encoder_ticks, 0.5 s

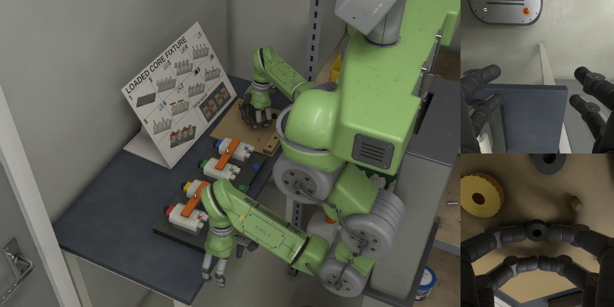R joints 34 4 43 42 156 107 -38, 485 -419 1, 9 15 -98, -86 50 0, 17, tips 19 -16 130, 18 17 130, -18 6 130, -18 -6 130. L joints 0 -54 53 111 55 -142 -34, 276 197 103, -1 0 -100, 0 100 0, 80, tips 19 48 146, 18 -48 146, -18 -48 146, -18 48 147. Torso joints 833. Base. Camera -150 957 1355, 33 -63 -70, -89 -45 -2
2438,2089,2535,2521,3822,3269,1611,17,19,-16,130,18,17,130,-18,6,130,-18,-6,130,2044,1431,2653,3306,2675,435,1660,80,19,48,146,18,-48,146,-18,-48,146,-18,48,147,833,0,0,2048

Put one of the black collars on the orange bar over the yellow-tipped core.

2406,2031,2614,2578,3776,3360,1666,2,19,-14,130,18,12,129,-18,4,129,-18,-3,129,2045,1431,2652,3307,2675,435,1659,80,19,48,146,18,-49,146,-18,-49,146,-18,48,147,833,0,0,2048
